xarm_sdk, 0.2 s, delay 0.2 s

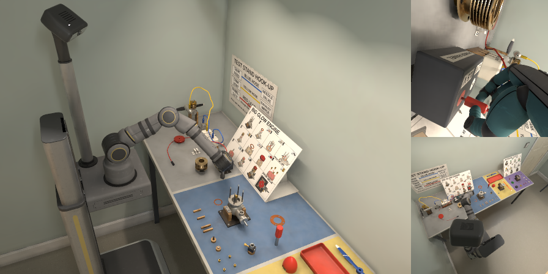R 593 -34 78, 81 30 -51, -34 94 2, 1, tips 15 28 90, 15 47 92, 5 37 53. Base. Camera -76 -1192 1108, 35 75 -57, 91 -41 2
arm.set_servo_cartesian([592.8, -33.7, 78.3, 177.9, 59.4, -161.7])
arm.set_gripper_position(12)
arm.move_thumb(14.9, 28.5, 90.1)
arm.move_index(15.4, 46.8, 91.8)
arm.move_middle(5.3, 37.5, 52.8)
base.move(0.0, 0.0, 0.0)

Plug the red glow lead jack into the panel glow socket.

arm.set_servo_cartesian([594.0, -34.8, 66.4, 171.2, 59.3, -167.5])
arm.set_gripper_position(0)
arm.move_thumb(18.4, 51.7, 75.0)
arm.move_index(20.4, 24.9, 73.8)
arm.move_middle(5.4, 37.6, 52.8)
base.move(0.2, -0.1, 0.0)
